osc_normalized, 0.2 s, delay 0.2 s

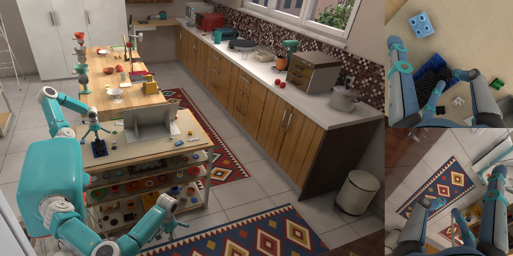R 483 -392 139, 1 1 -100, -8 100 1, 19, tips 0 -16 123, 92 0 112, 0 16 123, -96 0 109. L 216 598 62, -1 8 -100, -14 99 8, 22, tips 0 17 123, 95 0 110, 0 -19 124, -95 0 110. Base. Camera 310 -1069 1202, 31 77 -56, 94 -34 4

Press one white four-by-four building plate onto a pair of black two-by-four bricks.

[0.000, 0.000, 0.000, 0.000, 0.000, 0.000, 0.71, 0.000, 0.000, 0.000, 0.000, 0.000, 0.000, 0.000, 0.000, 0.000, 0.000, 0.000, 0.000, -0.037, 0.192, 0.134, -0.006, -0.010, 0.203, 0.70, 0.000, 0.000, 0.000, 0.000, 0.000, 0.000, 0.000, 0.000, 0.000, 0.000, 0.000, 0.000, 0.000, 0.000, 0.000]
